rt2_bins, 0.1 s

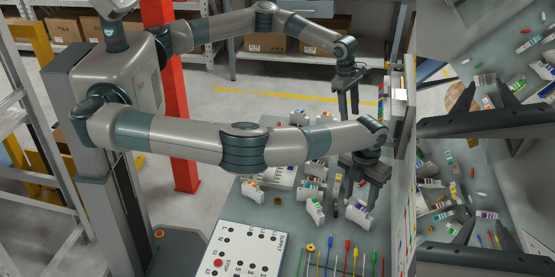R 771 -130 109, 5 9 -99, 82 -57 -1, 58. L 758 310 100, 17 -12 -98, -55 -84 0, 60. Base. Camera 624 -989 977, -25 76 -61, 97 24 -9

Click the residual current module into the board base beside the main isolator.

0 128 128 127 128 128 128 139 128 128 128 128 128 128 136 128 128 128
